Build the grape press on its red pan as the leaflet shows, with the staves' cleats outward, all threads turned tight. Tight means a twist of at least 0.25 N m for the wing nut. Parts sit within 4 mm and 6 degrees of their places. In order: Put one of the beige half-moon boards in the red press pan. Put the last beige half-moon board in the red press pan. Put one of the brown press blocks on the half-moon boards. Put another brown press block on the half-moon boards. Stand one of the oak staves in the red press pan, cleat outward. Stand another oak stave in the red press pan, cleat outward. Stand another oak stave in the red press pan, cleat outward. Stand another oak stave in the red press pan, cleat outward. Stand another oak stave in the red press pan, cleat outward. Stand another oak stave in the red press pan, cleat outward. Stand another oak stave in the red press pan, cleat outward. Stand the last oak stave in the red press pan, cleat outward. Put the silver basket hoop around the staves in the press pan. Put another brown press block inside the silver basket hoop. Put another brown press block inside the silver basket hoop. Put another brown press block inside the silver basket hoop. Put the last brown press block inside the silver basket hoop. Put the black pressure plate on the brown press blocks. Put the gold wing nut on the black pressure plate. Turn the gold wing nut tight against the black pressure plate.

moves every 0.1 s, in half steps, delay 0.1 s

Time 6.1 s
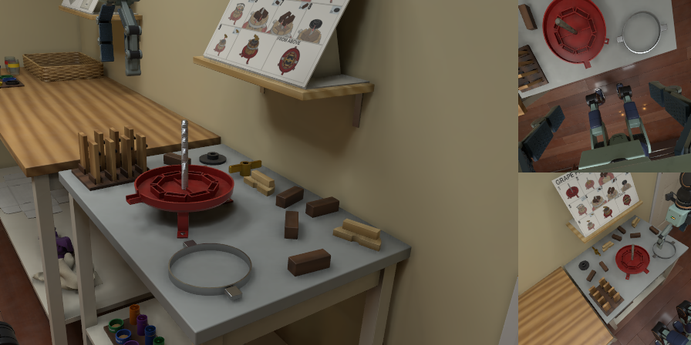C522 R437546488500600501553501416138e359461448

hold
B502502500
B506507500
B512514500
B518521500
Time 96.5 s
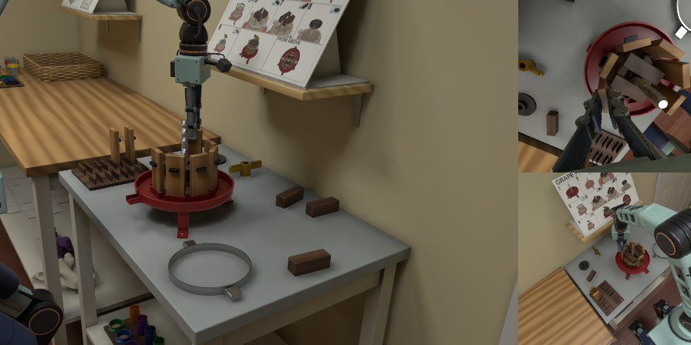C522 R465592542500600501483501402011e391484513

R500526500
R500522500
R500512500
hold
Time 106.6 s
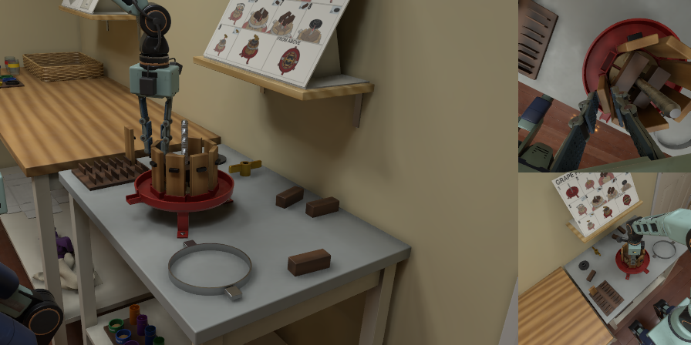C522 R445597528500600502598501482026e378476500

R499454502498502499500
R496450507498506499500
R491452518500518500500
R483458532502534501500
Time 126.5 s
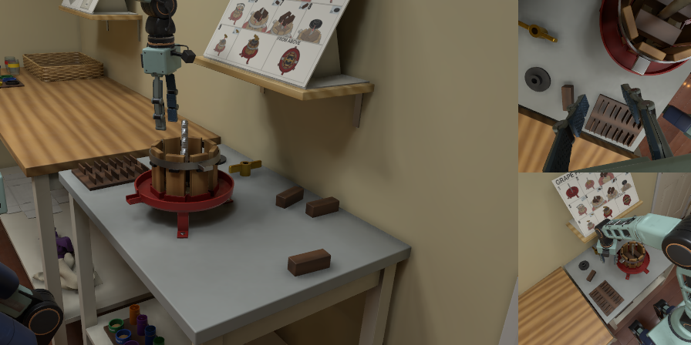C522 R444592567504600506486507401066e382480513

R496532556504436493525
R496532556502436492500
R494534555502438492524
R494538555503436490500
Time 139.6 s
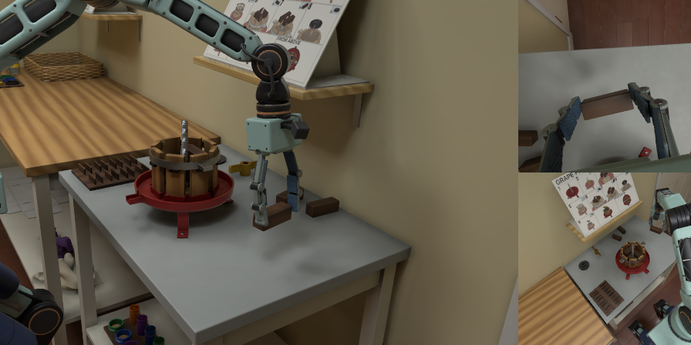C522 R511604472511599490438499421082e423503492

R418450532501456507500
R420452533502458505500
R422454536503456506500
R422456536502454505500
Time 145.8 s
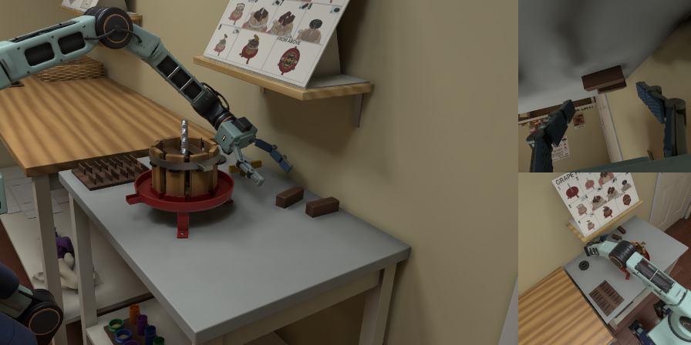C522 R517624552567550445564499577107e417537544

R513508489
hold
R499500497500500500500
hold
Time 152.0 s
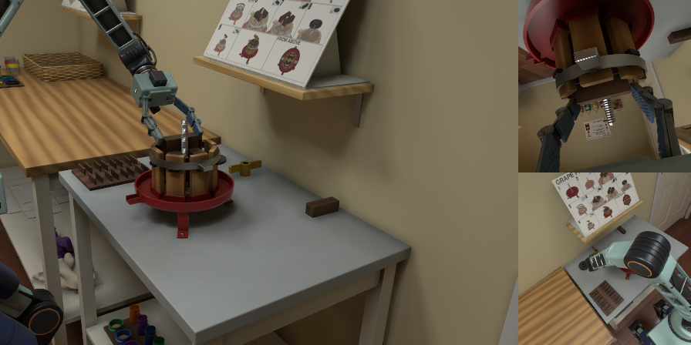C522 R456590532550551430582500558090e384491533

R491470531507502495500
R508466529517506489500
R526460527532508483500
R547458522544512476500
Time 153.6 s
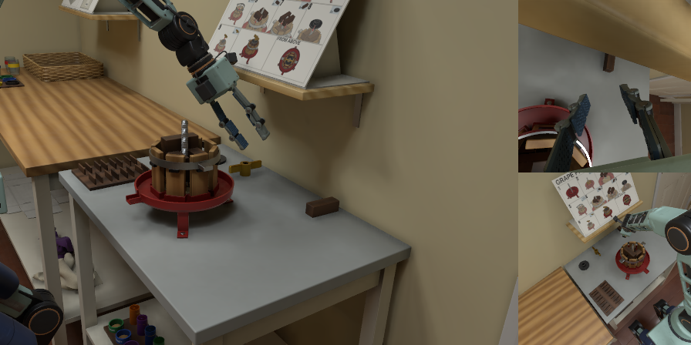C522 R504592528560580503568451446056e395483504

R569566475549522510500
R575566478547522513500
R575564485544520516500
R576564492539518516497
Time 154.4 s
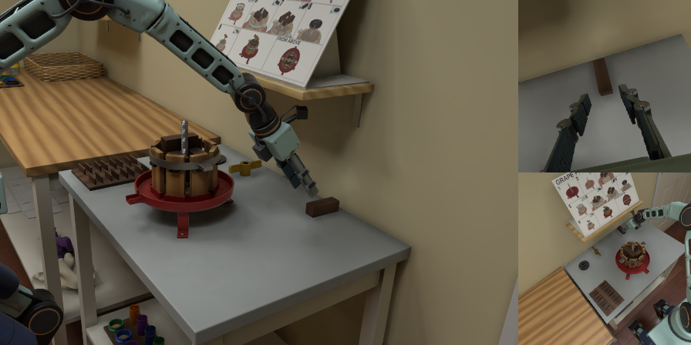C522 R534618523549582531553500415052e430513475

hold
hold
R497502501500500500500
hold
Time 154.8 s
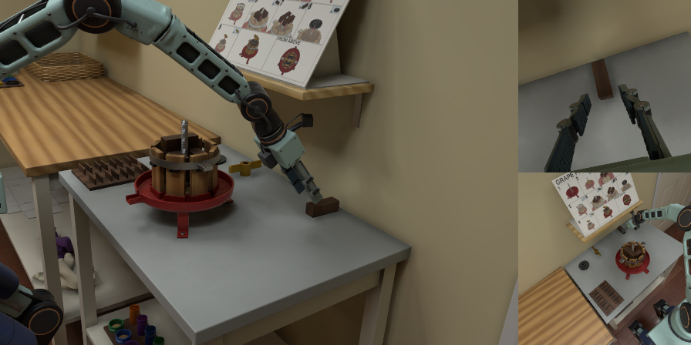C522 R534620524549581531553501415052e431515475

R504510505
R514524512
R519534515
R521534516
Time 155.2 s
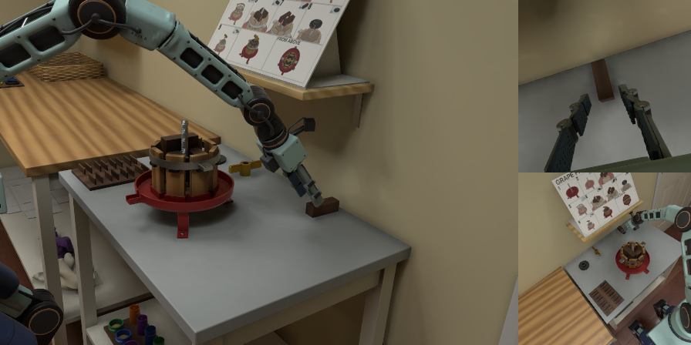C522 R536623526549582531553501415052e433518476

R517526511
R511516506500500500500
R504508502
hold
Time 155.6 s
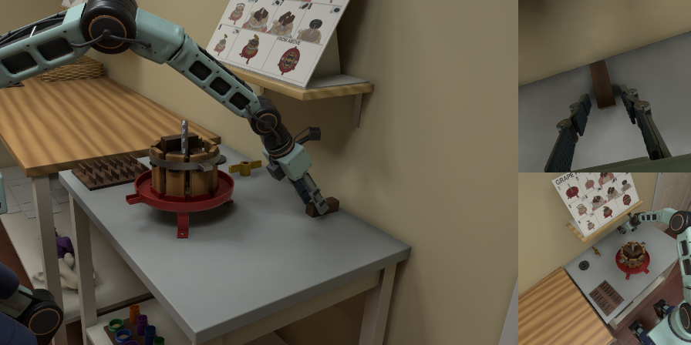C522 R539628528548582531553501415052e436524479

R500500500
hold
R500500500500500500465
R500500500
hold
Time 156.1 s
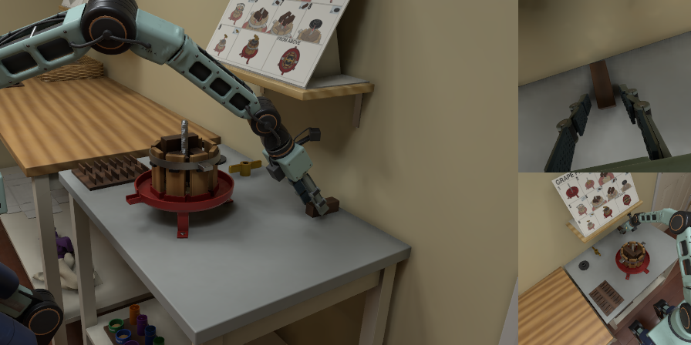C522 R539628528548582531553501415049e436524479

hold
hold
hold
hold
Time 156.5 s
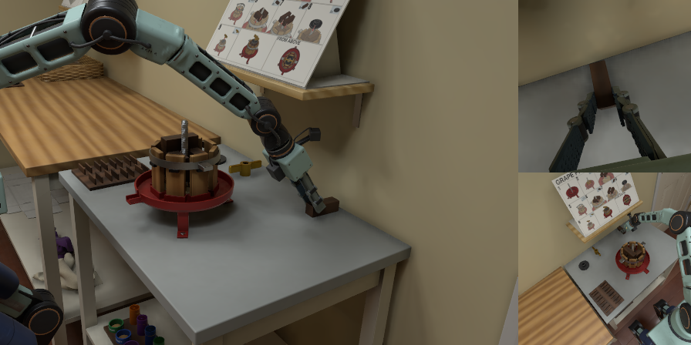C522 R539628528548582531553501415029e436524479

hold
R495478497501500498500
R485454494502500496500
R466430487502500496500
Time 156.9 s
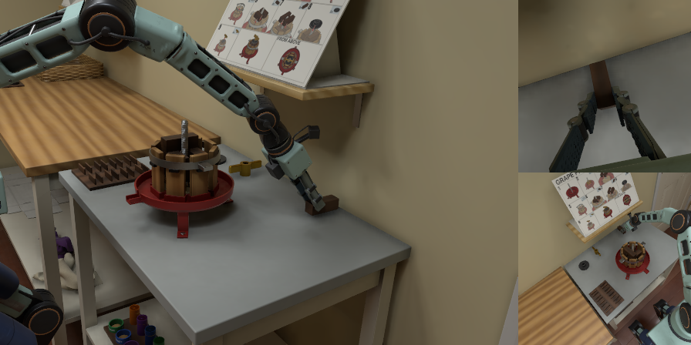C522 R538624527550581532553501415029e434520477

R446422483504498497500
R428416478504498497500
R416418475503498499500
R411424476502496501500
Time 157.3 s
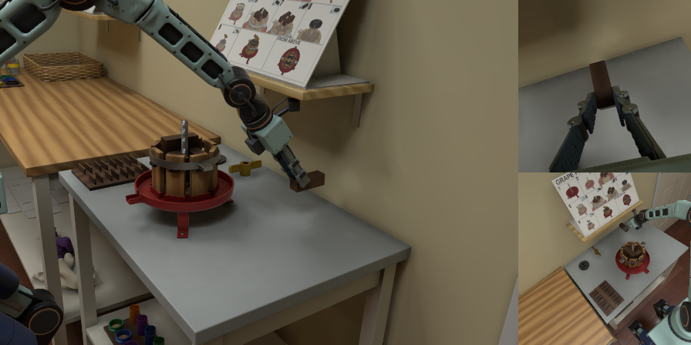C522 R523606522552579534553501416029e420501470

R407426474
R405432475
R399434477498496504500
R397440478
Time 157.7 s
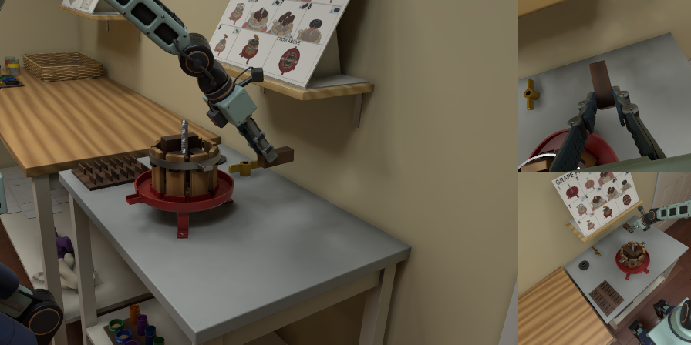C522 R502590517551579534555501416029e400486464

R399444477500496504500
R408458482
R420470485498498504500
R427478489498498504500e423474518
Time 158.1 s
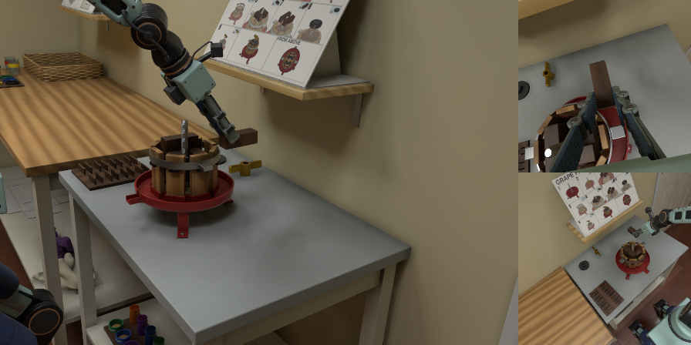C522 R484581513550580534556501417029e383478462

R434486493500498504500
R441494496500498504500
R446498499
R447504502499498502500
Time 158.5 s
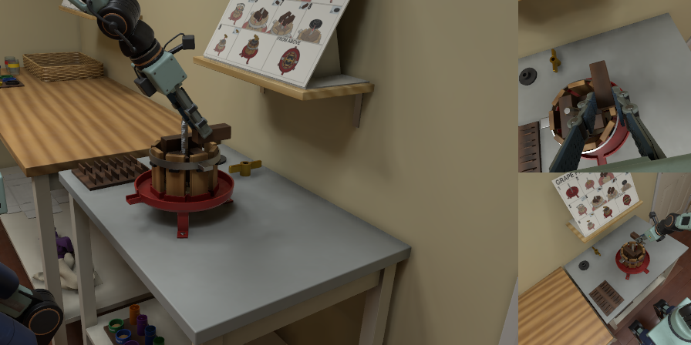C522 R469579511548581534557501417029e365473467

R451516508
R457528514
R473534513
R488534510
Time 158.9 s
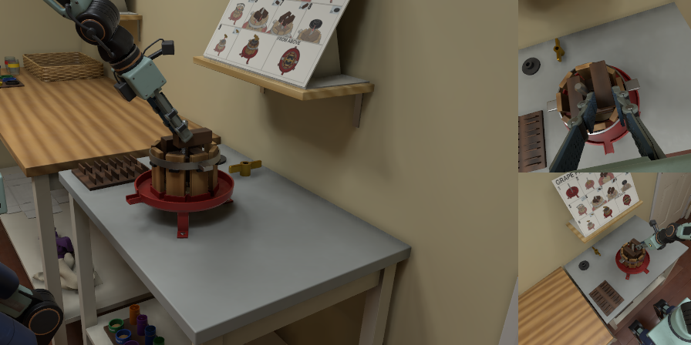C522 R460584513547581534557501418029e361473467

R497520505
hold
hold
hold
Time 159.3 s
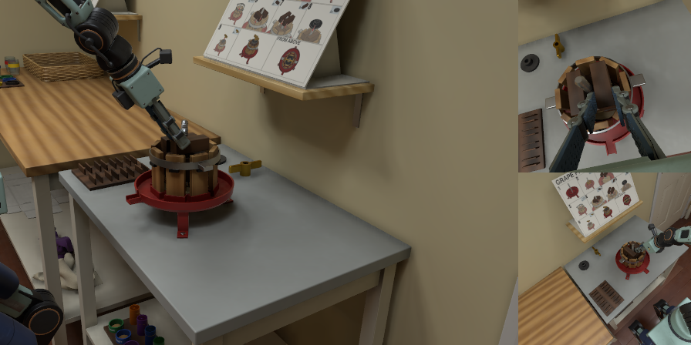C522 R459587514547582534557501418029e364473466

R500504500
R497506501
R497510501498498499500
R499514502
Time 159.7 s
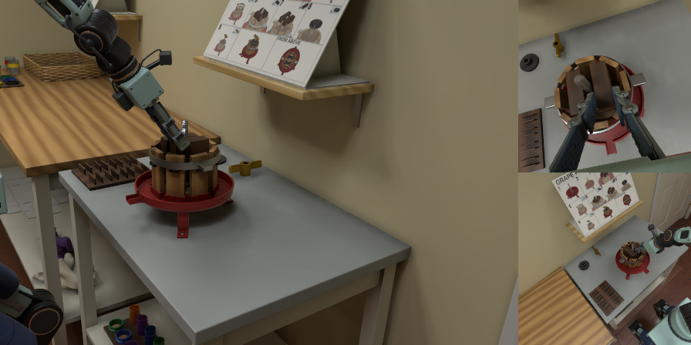C522 R459588514547582533557500418029e365473466

hold
R500502500
hold
hold
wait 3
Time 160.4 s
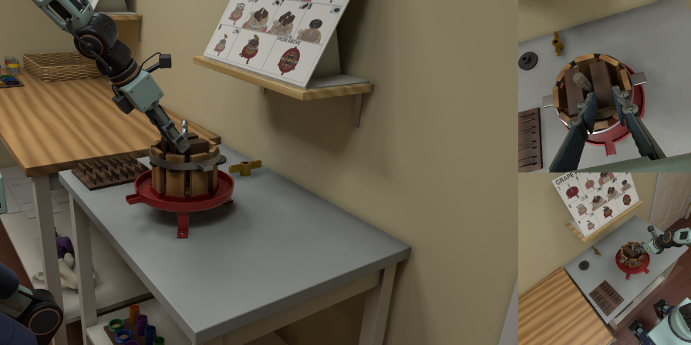C522 R459589514547582534558500418029e366473465

hold
R500502500500500500510
R500502500500500500507
hold
hold
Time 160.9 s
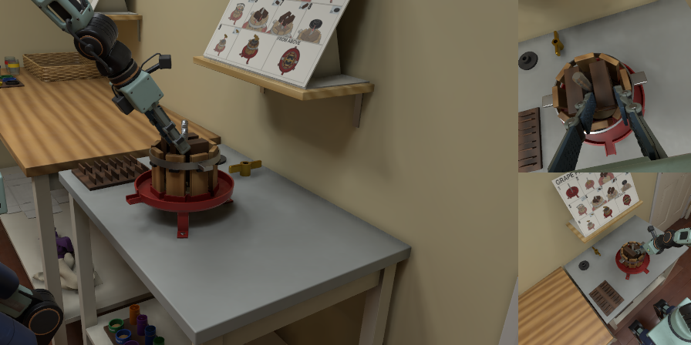C522 R459590514547582534558500418036e366473465

R500498500
R494488495
R485474490e464498490
R480468490505502507500
R480468499513502518500
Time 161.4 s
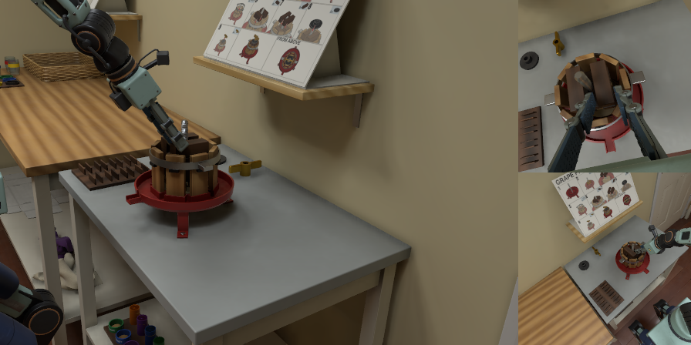C522 R457586513547582534558501418036e360473463

R472468519519502528500
R458470541524506537503
R452478565524510537500
R453488582519512533508
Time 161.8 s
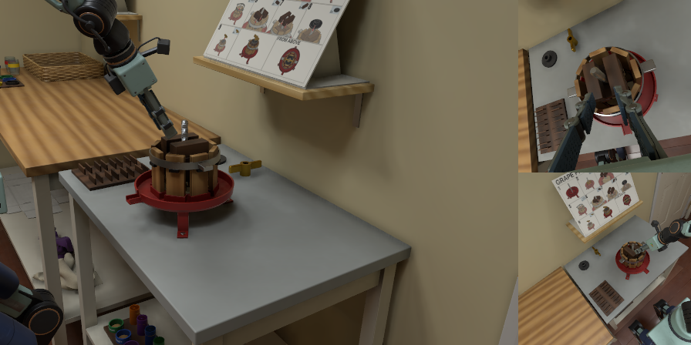C522 R450579519530584545551526418039e360474461

R461502597513514527500e517490554
R472516605506514519505e519486589
R485526603501514512500e509488626
R496528595496512507500e492498658
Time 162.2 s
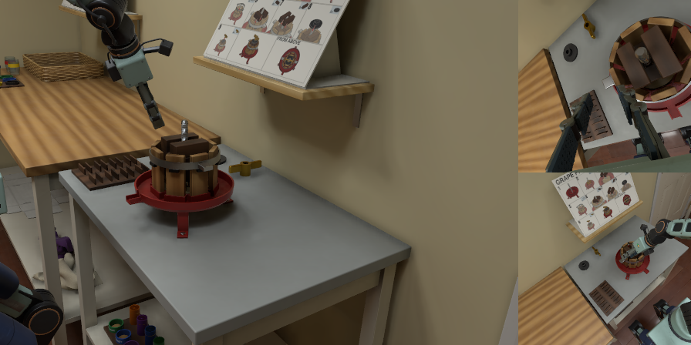C522 R442581540519585548536540416049e362471481

R504532592494512503504e483514667
R511538596493512501500e483530658
R515542600490512497504e486542648
R522544601488512496500e488552636
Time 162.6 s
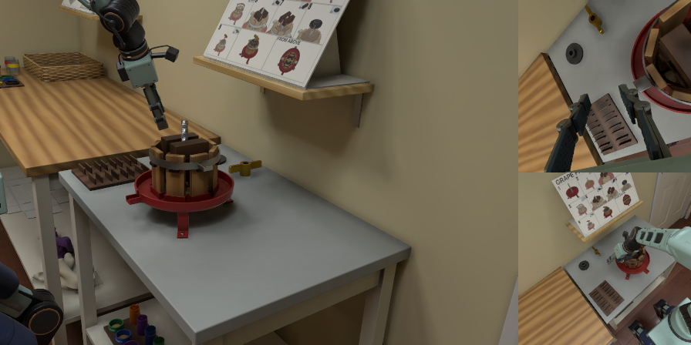C522 R443589562521589541527535410055e359477517

R526544597487512495500e487562624
R531544597485512494500e486576619
R533544596484510492500e489586612
R539546595484510492500
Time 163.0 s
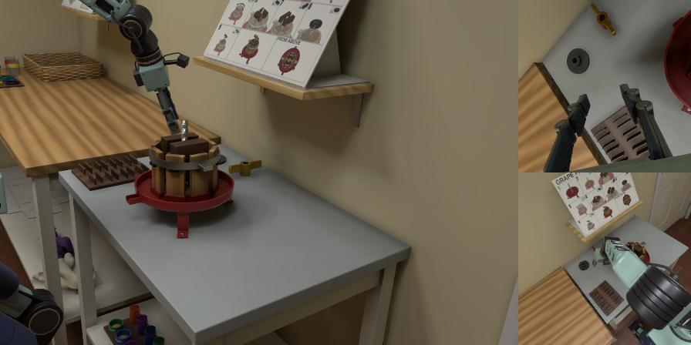C522 R448599584526592529519524405057e356494544

R544546593483510493503
R550548591481510493500
R553550584483508493500
R551550571487506495500
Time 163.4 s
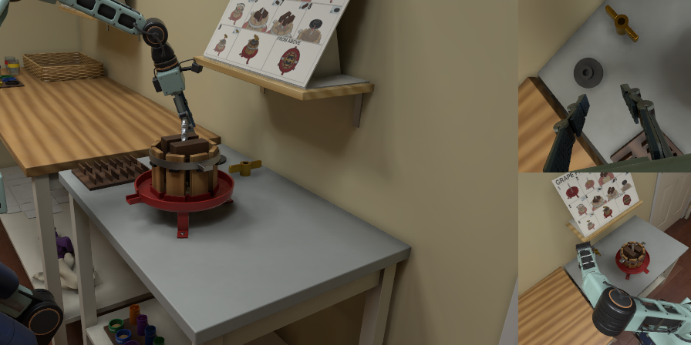C522 R457610604531594513513509401060e360519563

R547550556488506496500
R536546535493502496500
R524532515499500497500
R512514504
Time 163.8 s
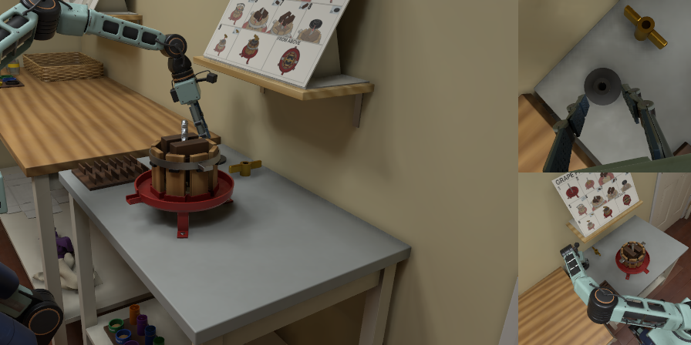C522 R466621614533594503509500400060e369535569

hold
R502498501
hold
hold
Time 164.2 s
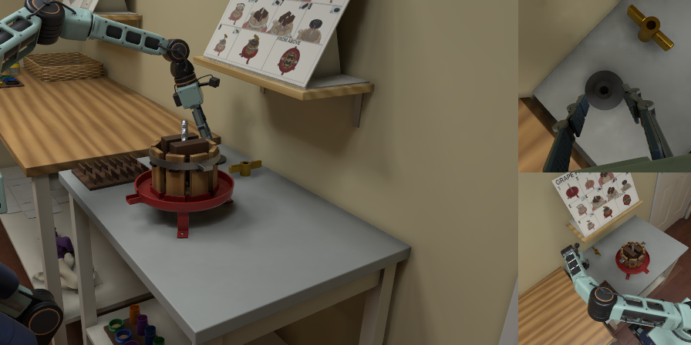C522 R467622615533594504509501400060e369535569

R506514501
R512526504498500499500
R514534503
R510530503
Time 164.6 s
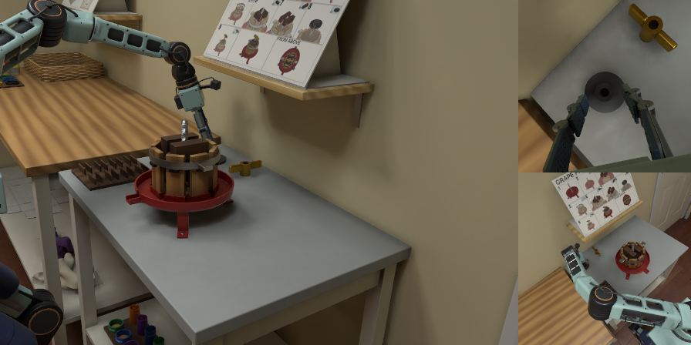C522 R468625615534594504509500400060e372539569

R508522502
R504512502
R503504499
hold
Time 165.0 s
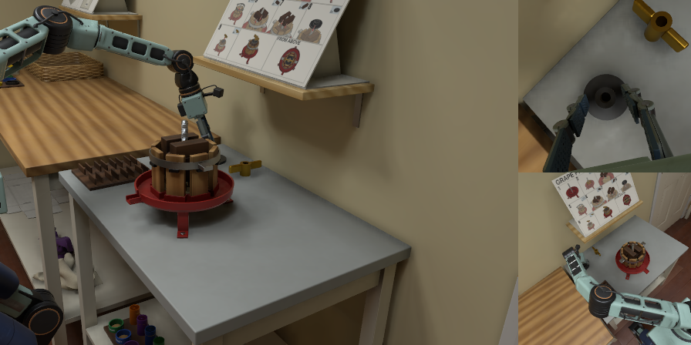C522 R470630616534594504509500400060e373541570

R500500500
R500500500500500500463
hold
R500500500
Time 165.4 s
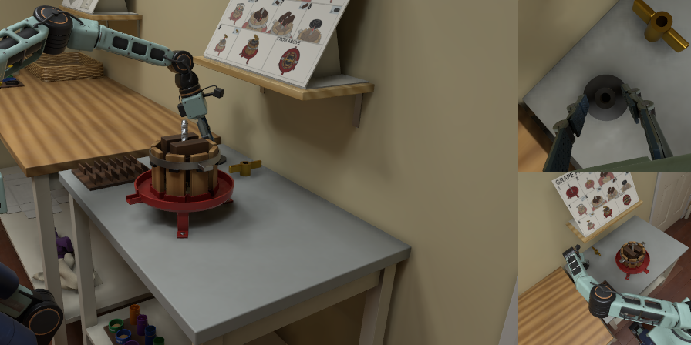C522 R470630615534594504509501400053e373541570

hold
hold
hold
hold
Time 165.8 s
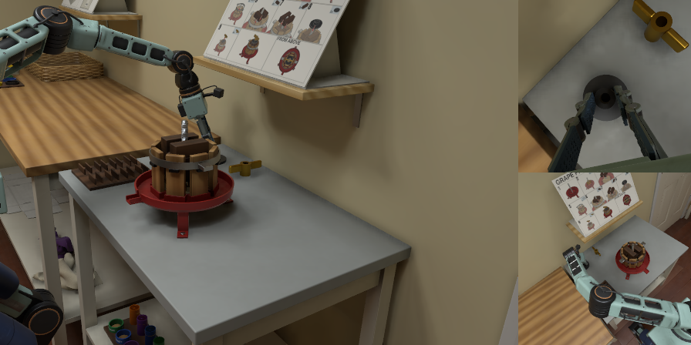C522 R470630615534594504509501400035e373541570

hold
R498480495
R495456484501498498500
R486436461504496493500
R477432436505496491500
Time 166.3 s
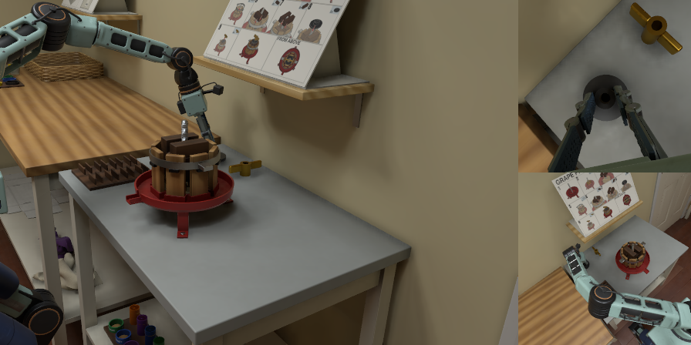C522 R469624613535594505511501401035e368533568

R472432415505496491500
R474436403502494492500
R476436399501494494500e462404447
R480430399500494496500
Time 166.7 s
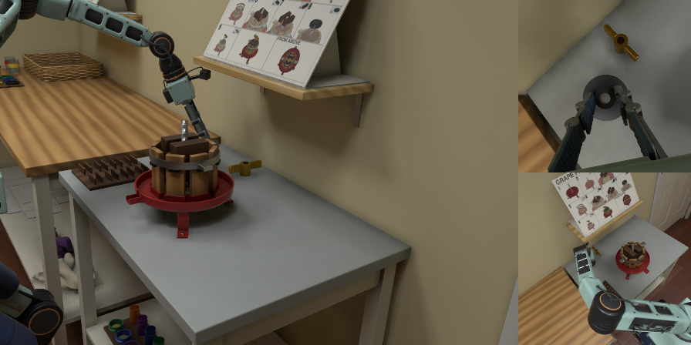C522 R463610594541590510515504401035e356511559

R487426403498492499500
R489424404496492500500
R494422407496494500500
R497418406497494501500
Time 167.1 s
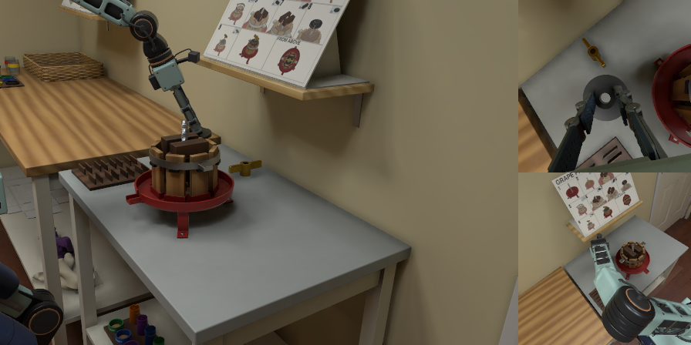C522 R460594572542590512521503402035e352494544

R501420408496492503500
R501422408495492504500
R503422407495492504500
R505424403495492504500
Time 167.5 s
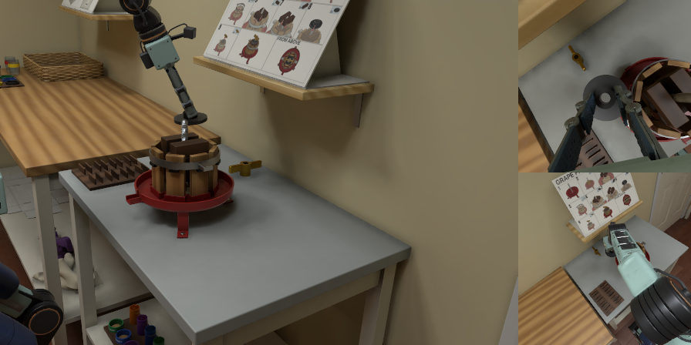C522 R460577552539591513527502404035e351482528

R506434402496492507500
R506448406496492507500
R508472421495494504500
R505494439496496503500
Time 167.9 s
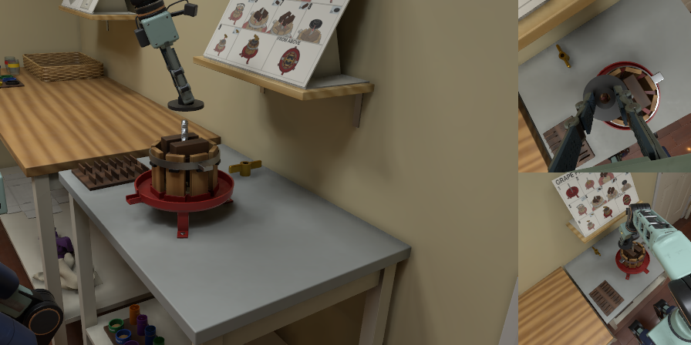C522 R461565531534593513534501406035e353476514

R503516463e515496492
R503528481499500502500
R503520495
hold
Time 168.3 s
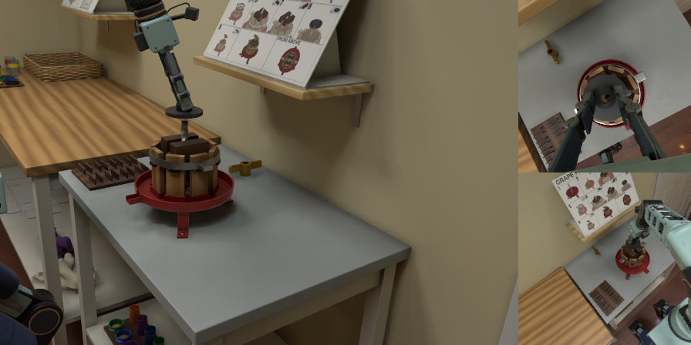C522 R461570525532594513535501406035e356475512

hold
hold
R501502498
R501506498
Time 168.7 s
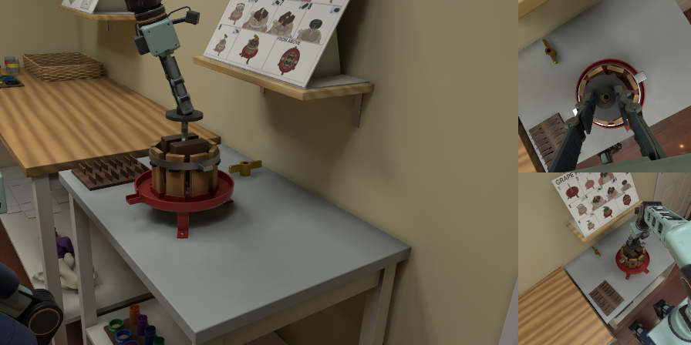C522 R462570525532594513535501406035e356475513

R500508500
R499508502
R500514500
R500524500
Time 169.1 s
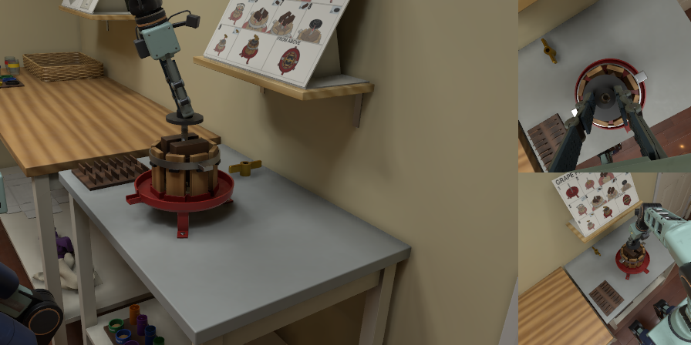C522 R462572525532594513535501406035e357475513

R500528500
R500530500
R500528500
R500526500
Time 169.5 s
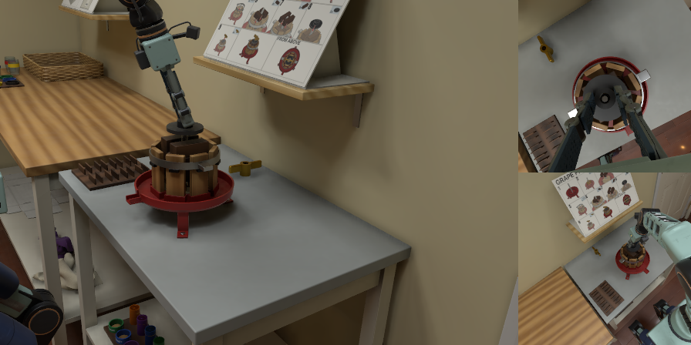C522 R462578525532594513535501406035e359476513

R498520499
R498510499
R498502499
hold
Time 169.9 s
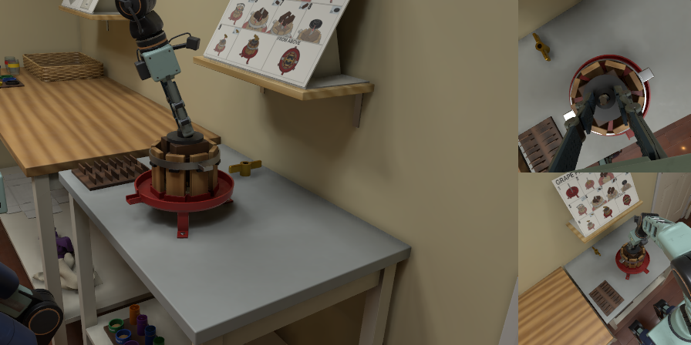C522 R462583524533594512535500406035e361476514

hold
R500502500500500500512
hold
hold
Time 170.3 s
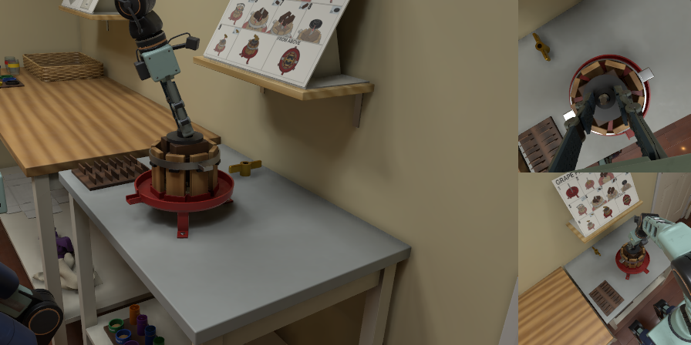C522 R462583524533594512535500406043e361476514

hold
R496490500
R490472497
R485456494500498500500
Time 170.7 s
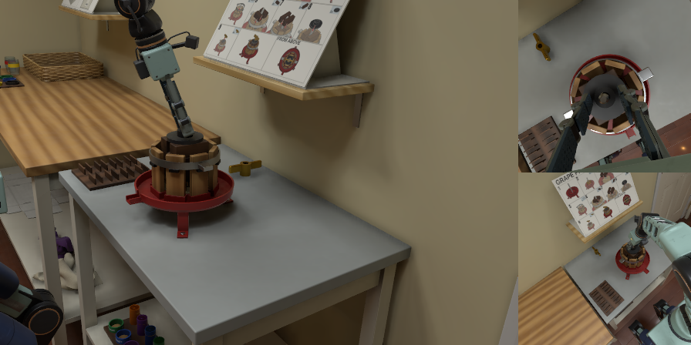C522 R461580524533594513535501406047e359476513

R484450496498496499500
R491456504495488497500
R501468516490476493500
R509484530486462488500
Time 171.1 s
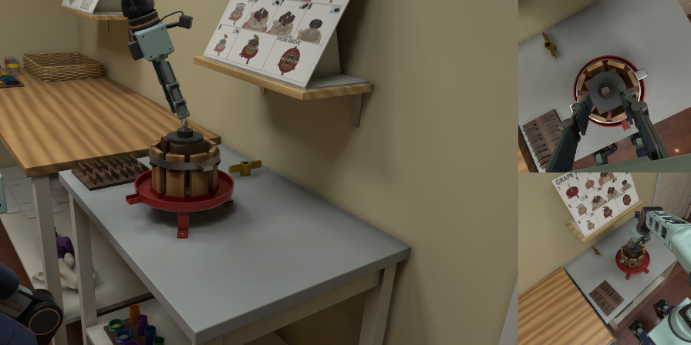C522 R459571525534593512544496410047e353474509

R516498542481448484500e507496483
R520512549478440482500e516498486
R522524552476438481500e523500494
R522530552474438480503e523502508
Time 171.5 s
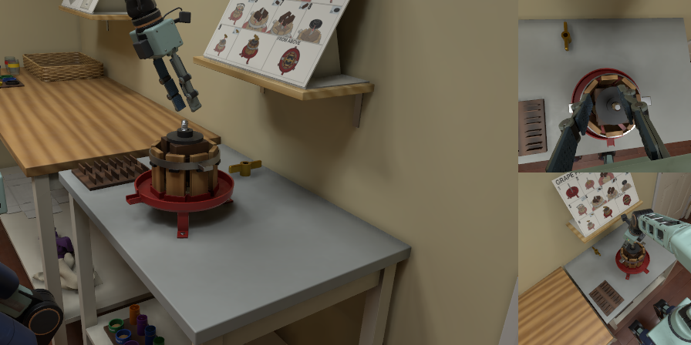C522 R463573535541590514575475439047e356474507

R520536553473438479500
R517540554473440479500
R516542551472444481500
R516544551472444481505
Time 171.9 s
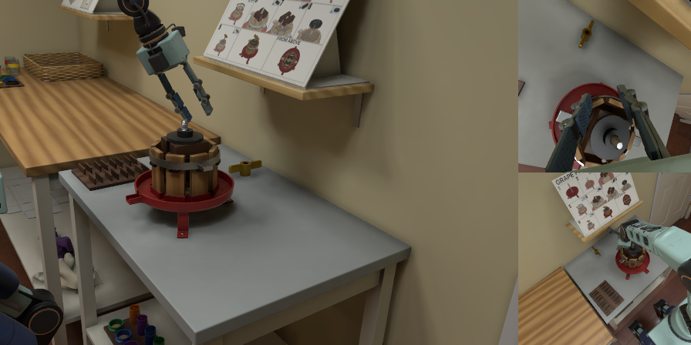C522 R467581547548586514587454485049e361476514

R516546551469444482500
R515546549469444482500
R514548550467444481500
R515548549465444480500
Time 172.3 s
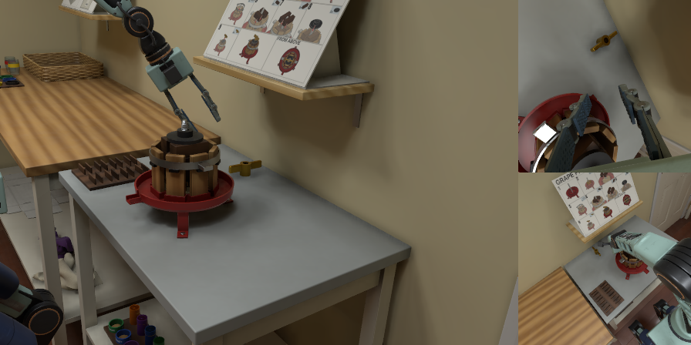C522 R470592558554583515576444534052e367481522

R514548550465446482500
R515548549465448482503
R516548547465448482500
R519548546462448482500
